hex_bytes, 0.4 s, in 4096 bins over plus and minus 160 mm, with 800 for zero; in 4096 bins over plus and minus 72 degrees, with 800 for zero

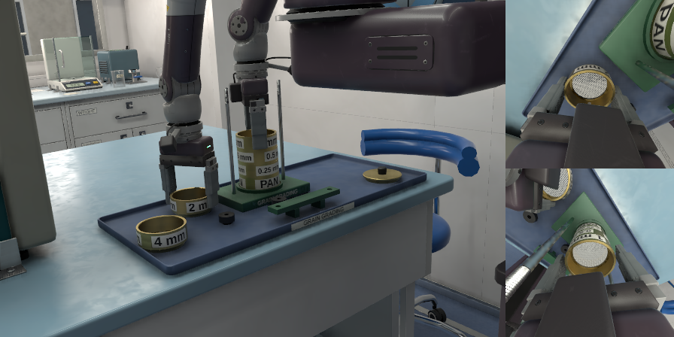R -7 221 1034, 1 100 -1, -13 1 99, 94. L -141 320 962, 0 100 1, 92 1 -39, 83. Base. Camera 351, -2 27 96, 100 6 0

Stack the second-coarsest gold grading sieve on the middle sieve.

7757226078008008000137FA8DD4F77FC7FE8003BE800800800
